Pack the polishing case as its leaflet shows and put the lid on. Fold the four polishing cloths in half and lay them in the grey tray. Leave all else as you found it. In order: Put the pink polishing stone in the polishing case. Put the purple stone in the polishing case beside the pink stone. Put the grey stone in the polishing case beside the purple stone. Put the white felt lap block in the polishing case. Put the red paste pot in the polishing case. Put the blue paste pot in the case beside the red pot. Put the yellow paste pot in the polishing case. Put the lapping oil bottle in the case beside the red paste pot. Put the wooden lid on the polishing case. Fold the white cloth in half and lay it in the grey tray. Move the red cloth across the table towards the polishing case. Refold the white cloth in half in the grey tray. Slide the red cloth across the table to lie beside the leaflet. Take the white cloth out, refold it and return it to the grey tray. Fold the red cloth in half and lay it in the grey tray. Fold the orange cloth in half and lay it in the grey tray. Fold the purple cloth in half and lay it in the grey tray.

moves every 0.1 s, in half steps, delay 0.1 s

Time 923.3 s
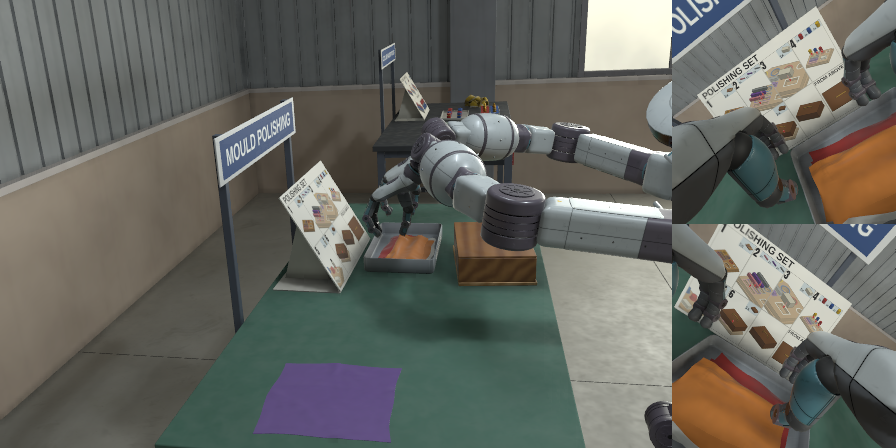C518 R538651731499600500402499522048t521524653i530592655m506593655e674614761 L527651684499600500598501478048t521476653i530407654m506407655e582607567

R488494416 L488494416e492502421
R487494408 L488494409e495500413
R488494406 L487494403e498500408
R487492403 L486492402e501498411
R487494403 L487494403e505502409
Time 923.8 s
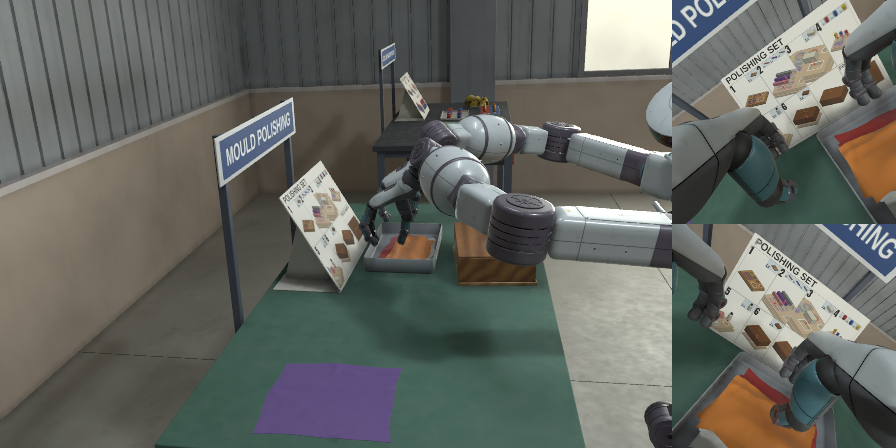C518 R535649709499600500402499522049t521524653i530593655m506593655e665612756 L524649662498600500598502478049t521476653i530407654m506407655e580607546

R486496405 L486496405e509502411
R483494405 L483494405
R483496405 L483496405
R483498405e445490459 L482500404e517506417
R480500406e445488457 L479500405e519504421
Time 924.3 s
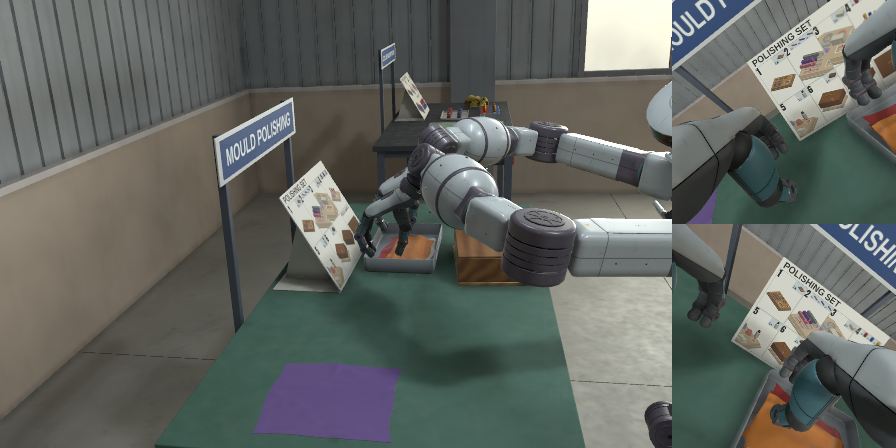C518 R531648685499600500402499522049t521524653i530593655m506593655e653610748 L521648638499600500598501478049t521476653i530407654m506407655e582608524

R478502406e443488453 L478500406e521504424
R476502405e442494450 L478502406e523510426
R475502407e445492447 L476502405500498500500e524510427
R475504407e444494444 L476504405e525506432
R475502407500498500500e447496443 L475502407
